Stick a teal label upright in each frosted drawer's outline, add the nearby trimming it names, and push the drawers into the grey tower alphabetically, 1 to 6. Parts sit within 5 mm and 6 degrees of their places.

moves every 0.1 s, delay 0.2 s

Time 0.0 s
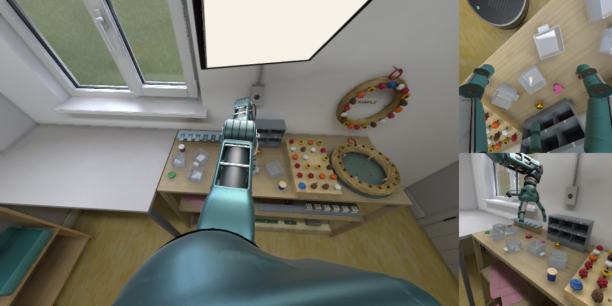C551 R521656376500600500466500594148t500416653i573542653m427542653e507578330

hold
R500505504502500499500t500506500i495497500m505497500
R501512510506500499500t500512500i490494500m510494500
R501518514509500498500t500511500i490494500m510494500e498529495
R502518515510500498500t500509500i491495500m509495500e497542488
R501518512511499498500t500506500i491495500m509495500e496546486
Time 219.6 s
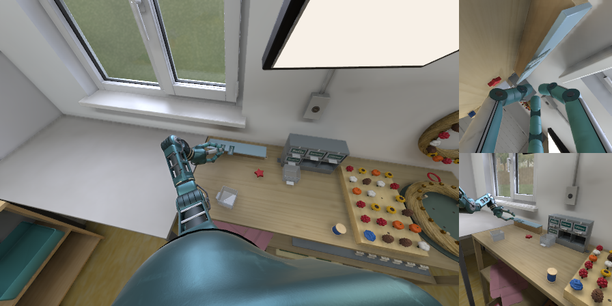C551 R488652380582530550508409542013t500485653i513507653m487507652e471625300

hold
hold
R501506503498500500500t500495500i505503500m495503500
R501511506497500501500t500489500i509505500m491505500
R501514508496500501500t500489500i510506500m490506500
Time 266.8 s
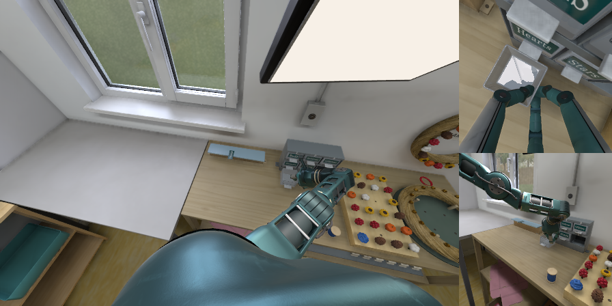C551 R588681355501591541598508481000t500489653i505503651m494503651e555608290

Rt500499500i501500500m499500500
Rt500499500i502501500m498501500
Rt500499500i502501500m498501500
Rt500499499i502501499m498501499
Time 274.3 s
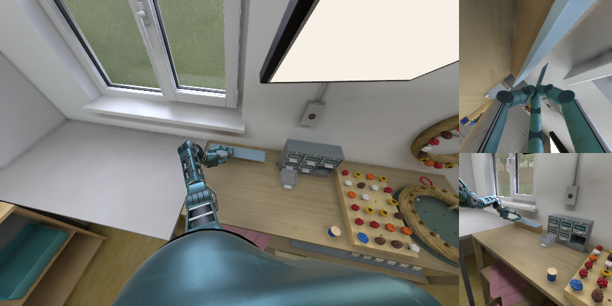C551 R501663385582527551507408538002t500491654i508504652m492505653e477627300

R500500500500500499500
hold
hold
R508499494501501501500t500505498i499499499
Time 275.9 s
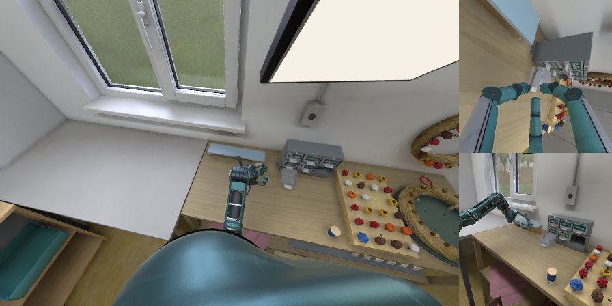C551 R544667352574556538568439459023t500477652i516509653m484509653e500647265

R541514471524515523500
R537517477518511518500t500503501
R533519483512507513500
R526521490506504507500t500502501
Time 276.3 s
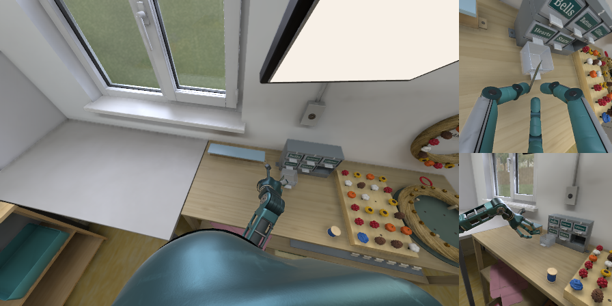C551 R562672339561566544568485428022t500479651i516509653m484509653e500649251

R519520495502502503500t500502500m501500499
R511518500
R506513504499500501500
R502507504t500501500
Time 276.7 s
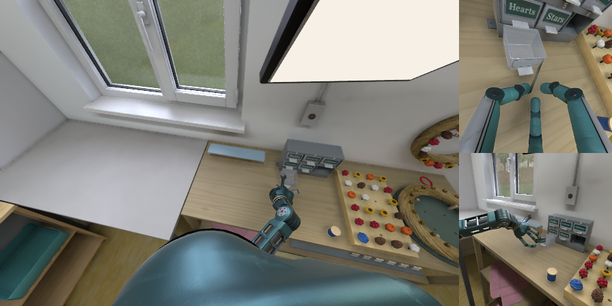C551 R572681335556568546565498424020t500481652i516509653m484509652e502648251

hold
hold
hold
hold
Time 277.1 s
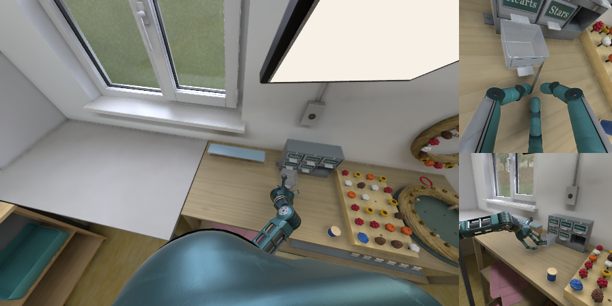C551 R573684336556569546565498424019t500483652i516509653m484509652e503648252

R499500508502497500500t500499500
R499501515504493501500
R500501516503487501500
R501500513501484501500
R502499510500483500500
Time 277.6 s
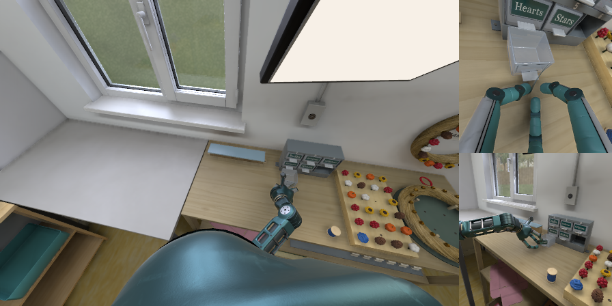C551 R572684341550568554572501431020t500482652i516509653m484509652e506648255

R502499508500485500500
R502500507500489500500
R502500506499492500500
R502500504t500500501
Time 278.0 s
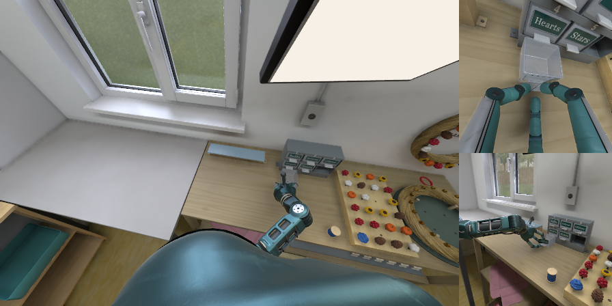C551 R573684345538568563585501448020t500482652i516509653m484509652e513646259

R502500503500498501500
R502500502500496501500
R503500502500494500500
R503500502500493500500
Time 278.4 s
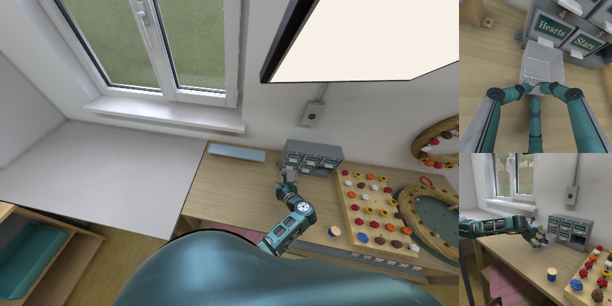C551 R573684347533568565588501453019t500481653i515509652m484509652e517645262

R503500503500492500500t500500499i502501501
R502500503
Rt500501499i504502502
hold
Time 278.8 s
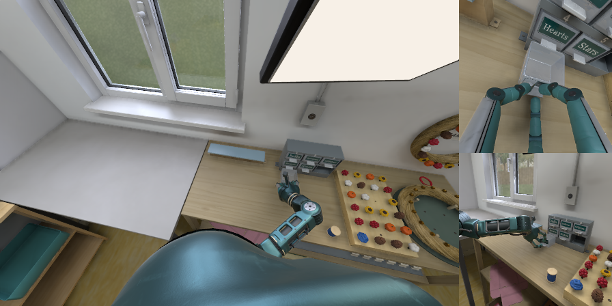C551 R574684347527568568592501462018t500481653i513507651m484509652e521644263

Ri506503503
R500500501i506504503
Rt500501499i507504503
Ri508504503
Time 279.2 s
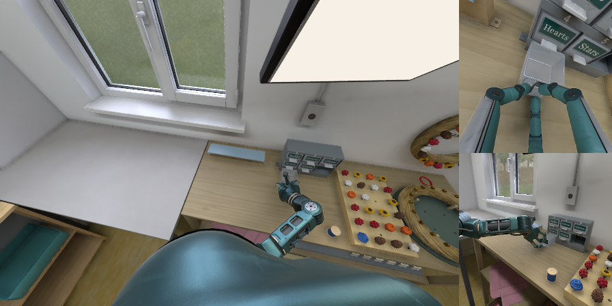C551 R574684347527568568592501462018t500481653i513507651m484509652e521644263

Ri508505504
R500500500
Ri509505504
Rt500502500i509505504
Ri509505504
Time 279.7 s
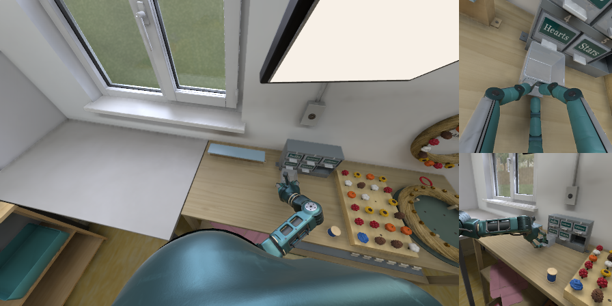C551 R574684347527568568592501462018t500481652i514508652m484509652e520644263

Rt500501500i511506504m499501501
R501500502500500501500t500493500i516509503m494503500
R501500504500500503500t500489500i520512503m492505501
R501500504501499504500t500488499i521512502m493504500
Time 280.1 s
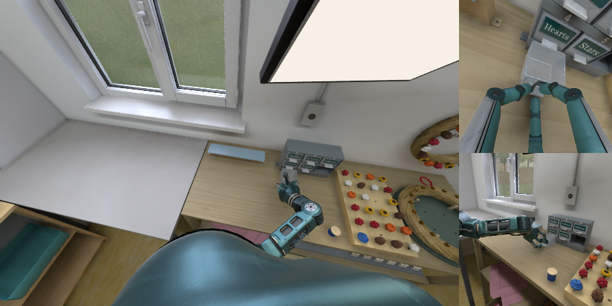C551 R574684347527568568592501462018t500483652i514508652m484509652e520644263

R501500503501499504500t500491499i523513503
R501500503501500504500t500495500i524514505
R502498505501500504500t500501501i522513505
R503499506501500503500t500503501i522513505
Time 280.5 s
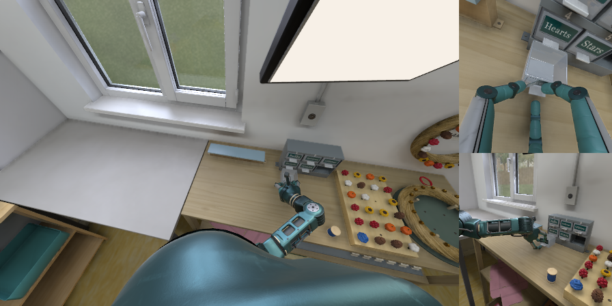C551 R573684347522569568592507462037t500470652i520511649m477513653e522643264

hold
Rt500502500i522513506
R503498507
Ri523513506
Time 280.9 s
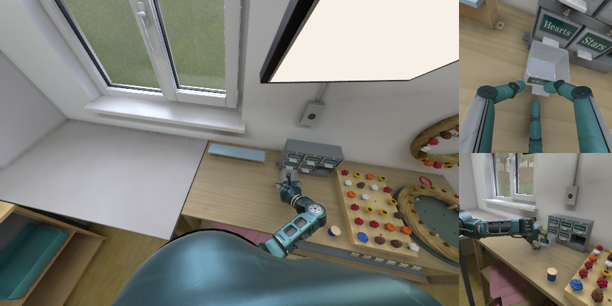C551 R573684347520570569592511462037t500472653i521512650m476514653e523643264

R502498505i523513506
R500498501
R498498496500499498500i522513506
R497497493499499496500
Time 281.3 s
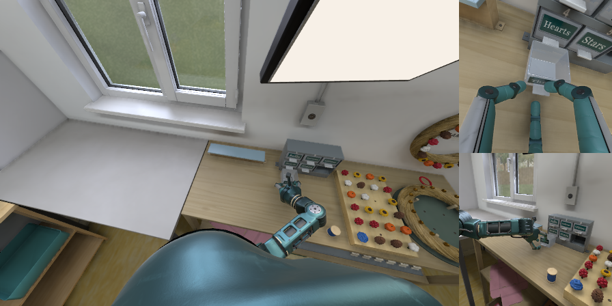C551 R573684346520570569592511462038t500473652i524514652m476514653e522643264

R497495489499500494500
R497492485499500494500i510506501
R497494487499500496500i498499499
R499497493i485491497
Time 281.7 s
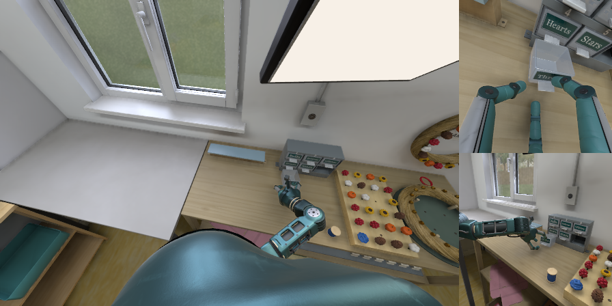C551 R571682341524569569592506462052t500473652i542524657m476514653e517645259

Ri483490496
Ri486492497
Rt500499500i494496498m499501500
R501497496500499499500t500493500i503501499m494503500
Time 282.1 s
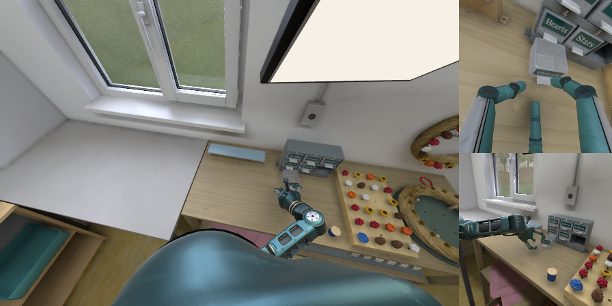C551 R571681338526569568592503462042t500473652i529517654m476514653e516646258

R503491490t500492500i505503499m493504500
R507488484498497493500
R513489480497493483500
R517492480495488474500
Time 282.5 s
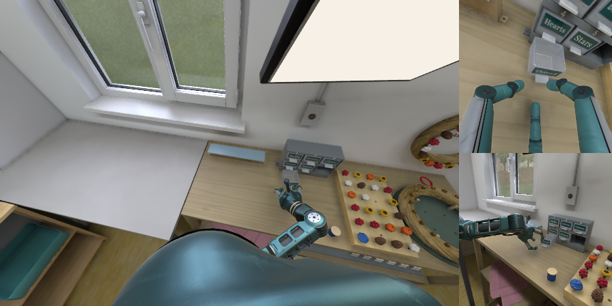C551 R572679335526568568593501463050t500466653i529517652m471517653e516646257

R517495482493484469500
R516496484491480467500
R515497485490478468500
R515496485488476469500
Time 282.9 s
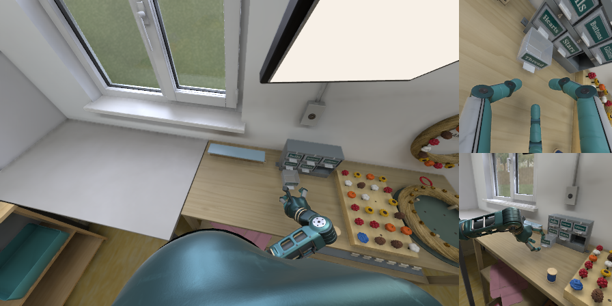C551 R578676328537562569592468479054t500465652i530517652m469518653e515646256

R516496485487475470500
R516496486485473472500
R516496486483472474500
R517495485481472477500
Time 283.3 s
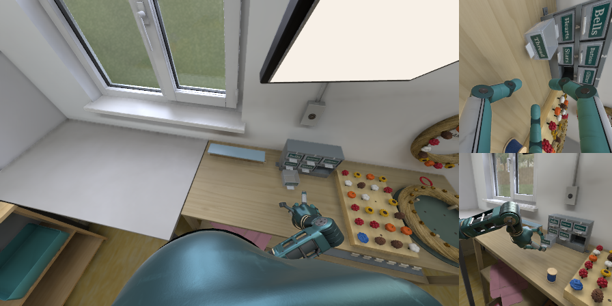C551 R585674322539555573569429517054t500465652i530517652m469518653e517646255

R516495485480472480500
R516495486479471483500
R516495487477471485500
R516495487476473488500
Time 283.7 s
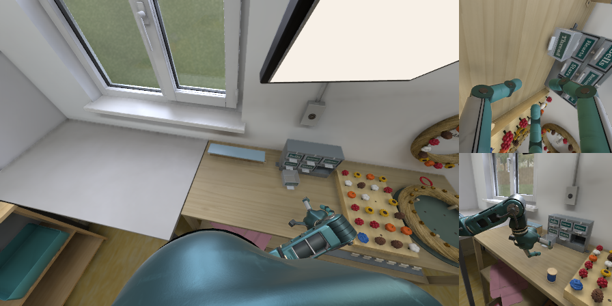C551 R592672315529563572526422557054t500465652i530517652m469518653e523644258

R515495488475474490500
R515496488474475493500
R514496488474476495500
R514496489475478497500
